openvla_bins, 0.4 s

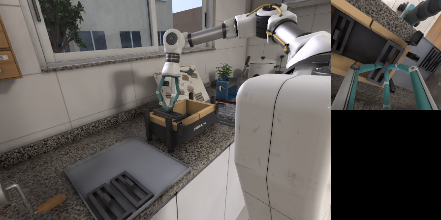R 13 -2 763, -8 97 21, -71 10 -70, 6, tips 0 -14 199, 4 6 197, -4 6 197. Base. Camera 421, -7 -93 -35

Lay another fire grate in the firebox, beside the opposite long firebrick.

131 149 136 128 128 128 12 128 128 128 128 128 128 128 128 128 128 128 128
